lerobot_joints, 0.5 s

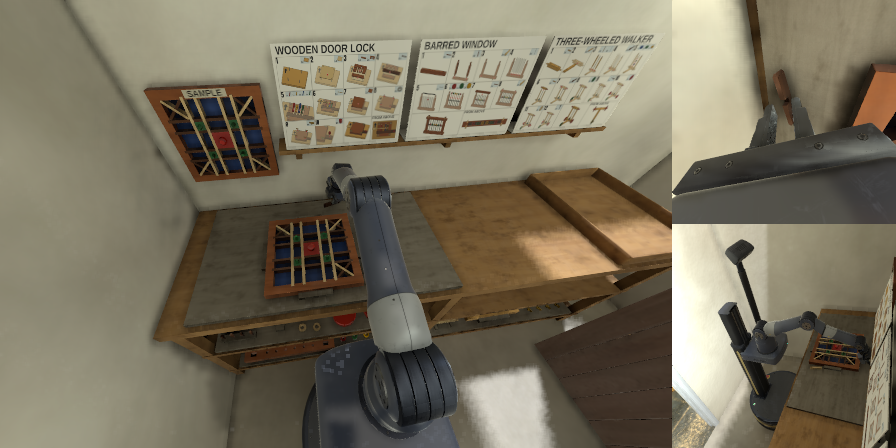R joints -1 76 34 7 47 71, 801 39 69, 40 10 -91, -87 -26 -41, 23. Torso joints 545. Base. Head -8 48. Camera 20 142 769, 66 -10 -74, -15 -99 0
{"j1.pos": -1.4, "j2.pos": 76.1, "j3.pos": 33.8, "j4.pos": 7.3, "j5.pos": 46.7, "j6.pos": 71.0, "grip.pos": 20, "t1.pos": 544.9, "forward.pos": 0.0, "left.pos": 0.0, "turn_left.pos": 0.0, "pan.pos": -8.5, "tilt.pos": 47.9}

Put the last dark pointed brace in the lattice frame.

{"j1.pos": -1.7, "j2.pos": 81.3, "j3.pos": 27.8, "j4.pos": 7.1, "j5.pos": 47.4, "j6.pos": 71.5, "grip.pos": 20, "t1.pos": 544.9, "forward.pos": 0.1, "left.pos": 0.0, "turn_left.pos": 0.0, "pan.pos": -8.5, "tilt.pos": 47.9}
